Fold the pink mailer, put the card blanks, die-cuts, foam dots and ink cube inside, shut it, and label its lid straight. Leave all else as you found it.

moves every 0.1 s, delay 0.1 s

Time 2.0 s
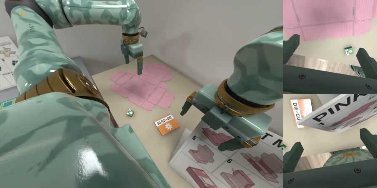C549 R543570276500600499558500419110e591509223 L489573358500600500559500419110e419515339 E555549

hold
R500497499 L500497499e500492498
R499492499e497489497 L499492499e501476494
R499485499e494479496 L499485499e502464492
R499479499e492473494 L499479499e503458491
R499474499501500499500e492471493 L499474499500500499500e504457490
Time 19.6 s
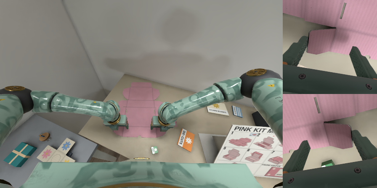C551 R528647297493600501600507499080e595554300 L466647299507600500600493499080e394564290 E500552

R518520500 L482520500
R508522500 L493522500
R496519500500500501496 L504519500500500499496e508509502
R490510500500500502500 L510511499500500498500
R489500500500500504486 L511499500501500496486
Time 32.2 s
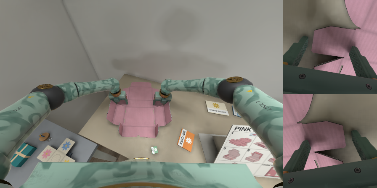C551 R534658347492600500600508498079e580562304 L461658350508600500600492498080e416569300 E500552

hold
R494502500500500499500 L504503500500500501500
R489503500500500497500 L507503500500500502500
R486502500 L510503500500500501500
R489501500 L512502499
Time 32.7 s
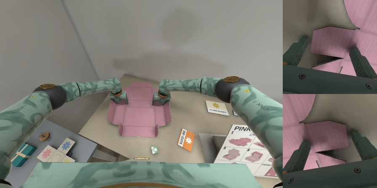C551 R532659347495600501600505498079e577562304 L461659350505600500600495498081e418569301 E500552

R493499500500500498500 L510500499500501501500
R495496500500500496500 L509497499500501503500
R493491499500500496500 L509491499500501504500
R491486499500500498500 L509485499500500502500
R489481499500500502500 L511481498500500497500e497487505
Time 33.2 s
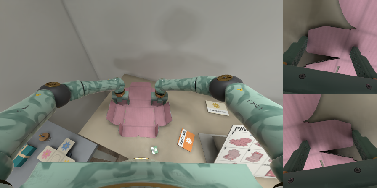C551 R531657347503600500600497498082e573561305 L463657350497600500600503498082e422567302 E500552

R487480499500500507500 L513481498500500493500
R485481499500500509500e510488501 L515482498499500491500
R487485499500500509500e509490501 L514484498499500491500
R499492498500500508500 L502492498500501492500
R513502498500500506500 L487502499500500494500
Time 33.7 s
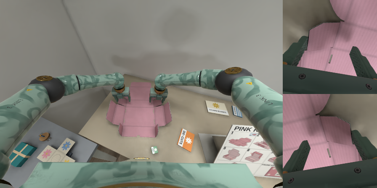C551 R527647347496600501600504497080e578554307 L467647350505600500600495498081e417562303 E500552

R521512499 L480513500
R519519499 L482520500
R508522499 L493522500500500499500
R496519500500500501497 L504519499500500499496
R490510501500500502500 L510510499500500498500
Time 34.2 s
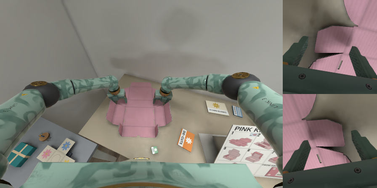C551 R534655346492600500600508497079e582559304 L460655350509600500600491498080e414566300 E500552

R489500500500500504486 L511499499500500496485
R491486500501500508500 L509485499500500492500
R486476499501500514483 L514476498500500486484
R482474499501499516500 L517474499500500484500
R478479499500499515489 L521479499500501485489
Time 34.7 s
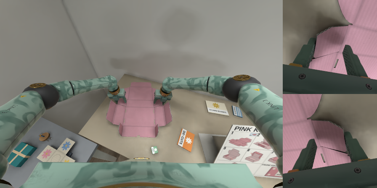C551 R531652347481598501598519497049e585560303 L463651350519598500598481499049e411566300 E500552

R481484500500500514500 L519483500500500486500
R482488500501500513496 L519488499500500487496
R481494500501500512500 L520494498499500488500
R479500500500500510500 L521500499499500490500
R477506500500500506500 L523506499500500494500
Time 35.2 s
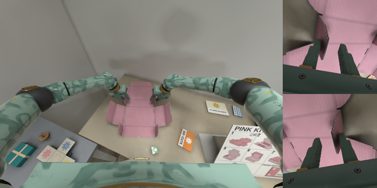C551 R519645347456590501590544498034e588563300 L475644349544590499590456498034e409569297 E500552

R477510500 L523510499
R480514500e479508504 L520514499
R485516500 L515517499
R490516500 L510516500
R495513500 L505512500
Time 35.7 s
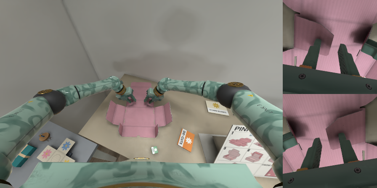C551 R509651347453588501588547498034e579569301 L485651349547588499588453498034e418575298 E500552

R503497500500500497500 L497496500500500503500
R512481499500500493503 L487481499500500507503e487480507
R522476499500500488500 L477477500501500512500e484472509
R529483498499500484507 L471484500501500516507
R530494498499500482500 L470494500500500518500
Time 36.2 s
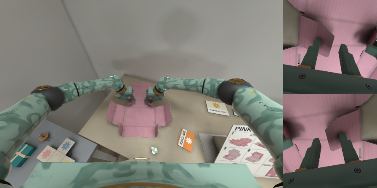C551 R513647347462593501593538498037e581562303 L481647349538592499592462498037e415568300 E500552

R527503499499500482500 L472503500500500518500
R516504500500500488500 L483504500500500512500
R506501500500500495500
hold
R501499499
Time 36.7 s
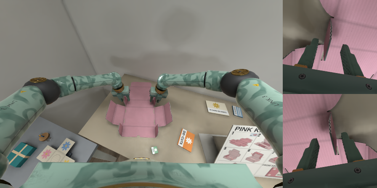C551 R523647347484599501599516498044e580556305 L470646349516599500599484498043e415563302 E500552

hold
R501500497 L500499496500501501512
R501501485502501497500 L498492476500504506500
R502501472505501494503e505484502 L496485457501509510510
R502501465507501492500e504482502 L496480458502519509500
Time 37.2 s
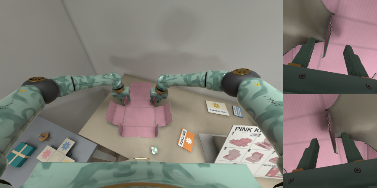C552 R524647344486599502599514498044e581555305 L470645345513599499599487495055e413561302 E500552

R501501465507501493500e501487502 L497479469501528506509
R501503466507501494500 L499480480501532504500
R501503467508501495500 L500481486501533504508
R500503465509501497500e506510497 L499484488503533504500
R499502465510500498500e507517495 L499488489505533504507
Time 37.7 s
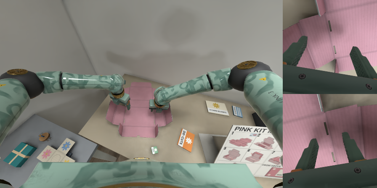C551 R525648326498599516600502497047e582549306 L469635331501600501586499450083e407553302 E500552

R499503466510500498500e502517496 L499492490506532504500
R498503467510500498500e500522494 L498494492507531505507
R498504466510500498500e503533489 L498497493509531505500
R499504467510501499497e506540484 L498498494509531504506
R499504468509501500500e507543480 L499499494509529504500
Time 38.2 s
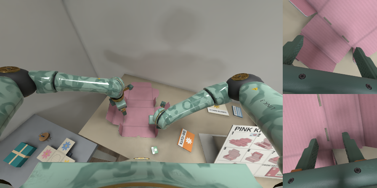C551 R524650307501593536600500497047e585565301 L469631326497599516537516409103e403551300 E500552

R499505470509500499500e506542477 L499499495509527504503
R500504477507500499500e503533480 L499498496507521503500
R500503484505500499500e502522485 L500498497505515502500
R500502491e501512492 L500500498502508501500
hold
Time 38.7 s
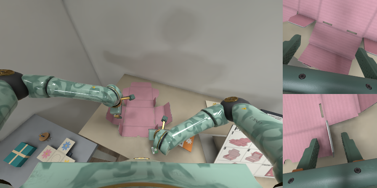C551 R523651294502588547600499497044e587580292 L468630324501596529498529404106e400552298 E500552

hold
hold
hold
Re494491509
Re486482518
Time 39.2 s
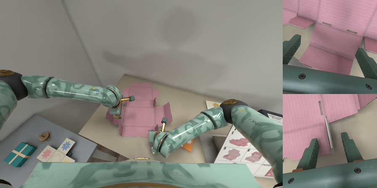C551 R523652294502588547600499497044e587580292 L468630324501596528497528404106e400552298 E500552

Re481477521
Re480478518
Re487485511 L500499500
hold
hold
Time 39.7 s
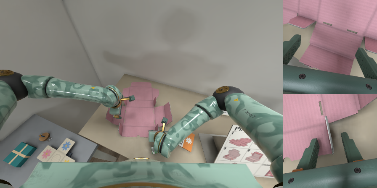C551 R523652294502588547600499497044e579570300 L468630324501596528497528404106e400552298 E500552

R498502502500500501478 L501502501
R497503504500500501460e503505497 L501503502
R498503503500500501474e504505497 L500502502
Re502503498
R500501500500500500500 L500500500
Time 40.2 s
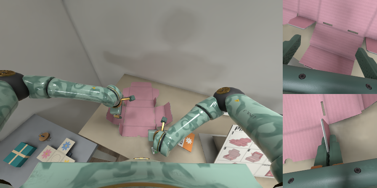C551 R522652295501588547600501497002e580571300 L468631325501596528497528404106e400552299 E500552

R500501501498500500500
R500499502491500500500e511496498
R500497504482500500500e522494496
R501496506478500501500e522492496
R501497506477501501500e515487500
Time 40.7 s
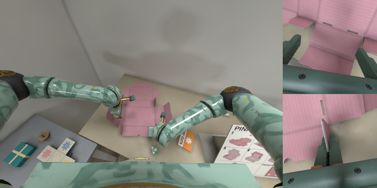C551 R522651296501595532600500497002e584570299 L468631325501596528497528404106e401552299 E500552

R500497506477501501500
R500497507476500501500
R500498507476500501500
R500499507477501501500
R500500507477501501500
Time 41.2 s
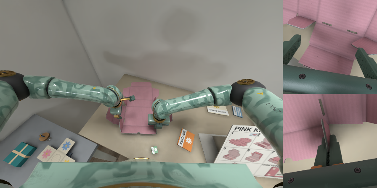C551 R523649300500600490600500497002e588563301 L468631325501596528497528404106e401553299 E500552

R500501508477500501500
R500502508478500501500
R500502508479500501500
R500503508478500501500
R500504507479500501500
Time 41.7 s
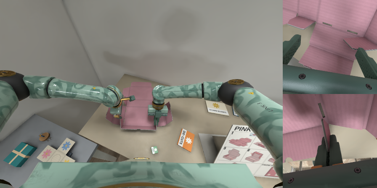C551 R523648304498587450600500497002e581564302 L468631325501596528497529404106e401553299 E500552

R500505507479500501500
R500505507481500501500
R499505504489500500500
R499504500497500500500
hold
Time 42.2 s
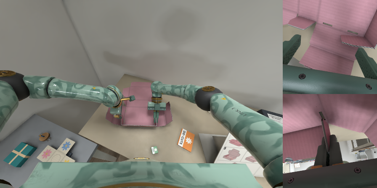C551 R523649308498566425600500497002e563572302 L468631325501596528497528404106e401553298 E500552

hold
L499508500
L499516501
L500517501
L501513500
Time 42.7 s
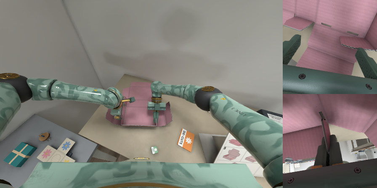C551 R523649308498566425600500497002e563573302 L468636325501596528497528404106e401555298 E500552

L500507500
hold
hold
R500503500501500500528e503505498
R500501504503500500540e505505498 L500504501
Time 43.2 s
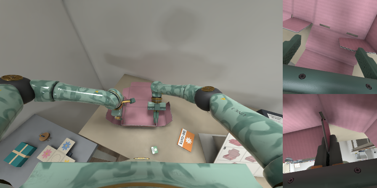C551 R523649308498566425600500497002e563573302 L468638325501596528497528404105e402556298 E500552

R502499519512500500540e514498500 L500504504
R503497536522501499540e520490504 L500505509
R505500552528501499540e515486505 L499507512
R505504561529501498540e504488505 L498509513
R503505564526500498522e491491504 L498509511
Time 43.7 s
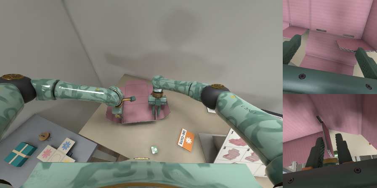C551 R524649324498586449600501497038e568571303 L468638328501596526497526404105e402556299 E500552

R501504561523500499500 L499509508
R501502549518500499500 L499508505
R501501534513500499500
R501500518
hold
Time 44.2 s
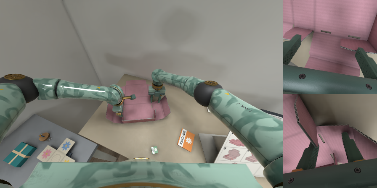C551 R525650349499598478600500496045e561568304 L468638331501596527497527404105e403556299 E500552

R500500501501500500500
hold
hold
R499500500
hold
R495501503504499500497 L499506500
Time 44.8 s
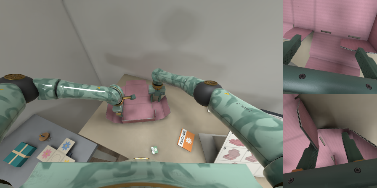C551 R525650350499598479600500497045e560568304 L468638331501596527497527404104e403556299 E500552

R488503508511496500500 L499506503
R485504512516494500500 L499506505
R489505514519493500500 L499506505
R494504513518494501500 L499505505
R496502510514495501500 L499504505
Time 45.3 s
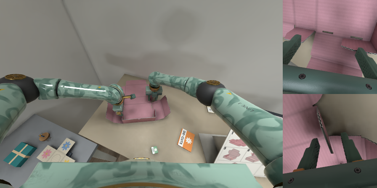C551 R520652354500600500600500504042e564567304 L468639332501596527497527404105e404556299 E500552

R498501506508497501480
R498500502 L499503502
R499500501501500500462
hold
hold
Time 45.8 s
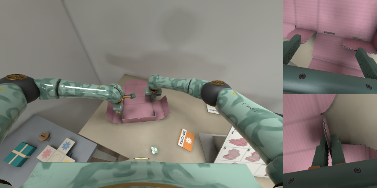C551 R519652357498599514600501509003e567567304 L468639334501596527497527404105e404557299 E500552

hold
R502501499500501500500
R504501495500503500500e506496501
R506500492500505500500 L500503501502501500500
R507501490500506499500
R508501488500506500500 L500503501502501500500
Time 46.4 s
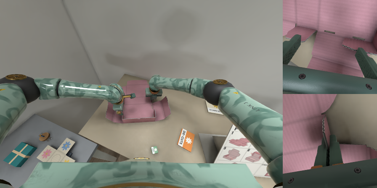C551 R520653355498599514600501506002e570566304 L468639334502596527497527404105e404557299 E500552

R508501487500506500500 L499504501502501501500
R507501488499506500500 L500504501502501501500
R505501490499505500500
R503501493500503500500 L499504500502501500500
hold
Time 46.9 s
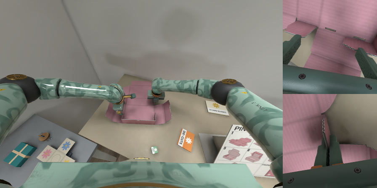C551 R524652349500599514600501495002e576565304 L469639334502596527495527404105e404557299 E500552

R500501499499501500538
hold
R500500500
hold
R501498503494500500500
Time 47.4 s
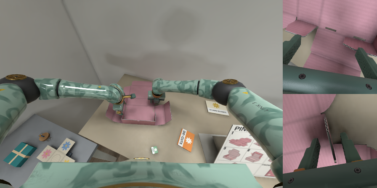C551 R524653348500599513600501493040e577565303 L469639334502596528495528404105e404557299 E500552

R501496507483500500500
R500494509477500501504
R499494508479499502500 L499504500501500500500
R500496504485499502500
R500497501492500501500 L499503500
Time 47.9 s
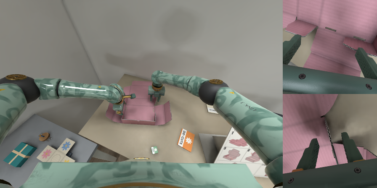C551 R525651352499599486600500494044e562567304 L469639334502596527495527404105e404557299 E500552

hold
hold
hold
hold
R498504502501500500478
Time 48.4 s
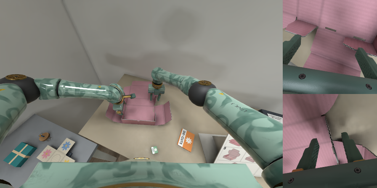C551 R525650352498598479600501494044e555567304 L469639334502596527495528404105e404557299 E500552

R497507503500501500460
R498506502500501500460
R499502501500500499485
hold
hold
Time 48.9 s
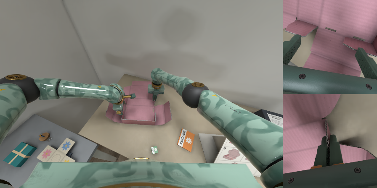C551 R524652353499598479600500494003e548569303 L468639334502596528495528404105e404557299 E500552

hold
R499500501502500501500
R499499500506500500500
R499498499510501500500
R500497497511501500500
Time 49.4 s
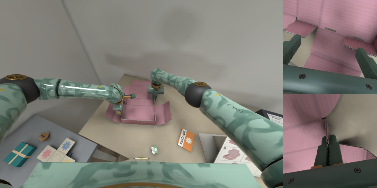C551 R524652353500598482600499494002e554568304 L469639334502596527495528404105e404557299 E500552

R500496496513501500500
R500496495517501499500e536486501
R500495493520501499500
R500495492521500499500
R500495492522500499500
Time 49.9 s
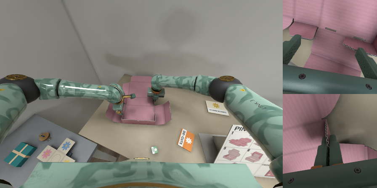C551 R524650350501599511600499493002e574562305 L468639334502596527495528404105e404557299 E500552

R500496492522500499500
R499497492522500499500
R499498492522499499500
R499498492522499499500
R500499491523500499500
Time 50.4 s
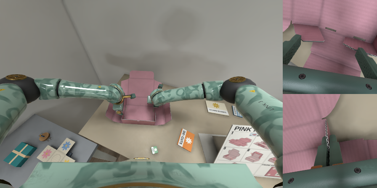C551 R524647345504585553600500493002e583565302 L468639334502596527495528404105e404557299 E500552

R499499493520500499500
R499499496512500499500
hold
hold
L499507501496499501504
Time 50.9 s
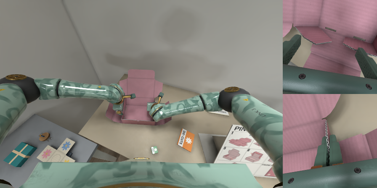C551 R523647343505571570600500493002e583570299 L468639334502596527495528404105e404557299 E500552

L498510503491498501503
L499512502489499501500
L499511501490499500500
L499508501495500500500
L499506500499500500500
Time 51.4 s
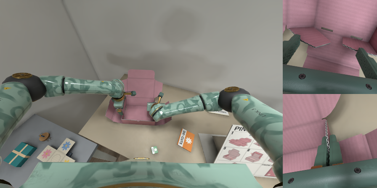C551 R523647343505572570600500493002e583570299 L468642335501599510496510401109e408557301 E500552

hold
hold
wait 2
R500499500501500501528
R500498499e500498501 L500506499499500500500
L500507498
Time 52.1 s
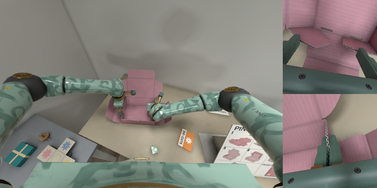C551 R524647343504571570600500493019e583570300 L468642335501599510496510401109e408557301 E500552

R499497497499500500509 L499507495499500500495
R500486484490500501500 L499507494
R503474472480500501490 L499507493499500501490
R512469471471500501500e524460505 L499507492498500501500
R522469478467500502471e528454502 L499508492497500500493
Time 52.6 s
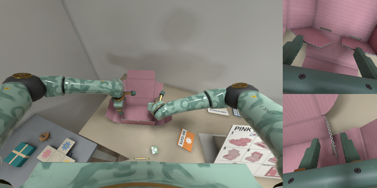C551 R524641336504580559600500493038e587565300 L468642334501599511496511401097e407557301 E500552

R534469485470500503500 L499508492497499500500
R546472491476500504492 L499508492496499500492e502501501
R554486495484500505500 L499509492495500501500
R552506496491500505500 L499509493494500501494
R533526498496500503500 L499509493493500500500
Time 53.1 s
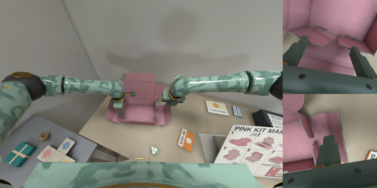C551 R547628329497599517600504493000e612547290 L468642331500600506497506400074e408556302 E500552

R511535500 L499509494493499500494
R499525501
R498509500500500500500 L499507497498500500497
R500501500 L499507498
L499506498499500500496
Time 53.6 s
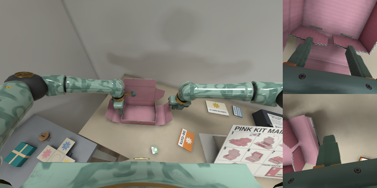C551 R552639328496599514600505494000e612553289 L468643330500600500497500400064e409556302 E500552

hold
hold
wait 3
R499499501
hold
hold
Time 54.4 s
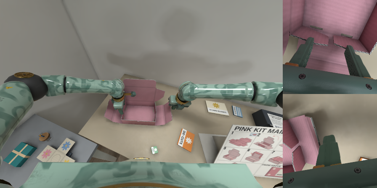C551 R552639328495599514600506494000e612553289 L468643330501600501497501400060e408556302 E500552

hold
R494504501
R488505501
R483498501
R479489501
R474486502
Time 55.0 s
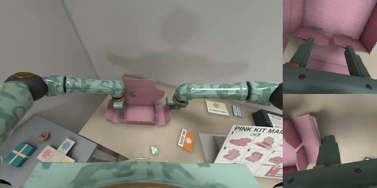C551 R548639329496599514600505493000e609554291 L468643330501600501497501400060e408556302 E500552

R471487502500500500510
R466489502500500500509
R463492502500500500520
R465497503502500500500
R471502502504500500540
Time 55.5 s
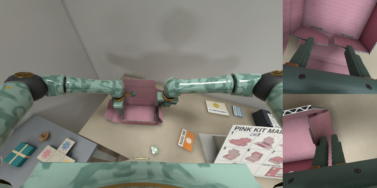C551 R531633330496599515600505494009e597552299 L468643330500600501497501400060e408556302 E500552

R480508502509501499522
R488513501514501499517e488509503
R494518500516501499500e493515499
R497520500517500499500e495521496
R498520499517500499500e495525494
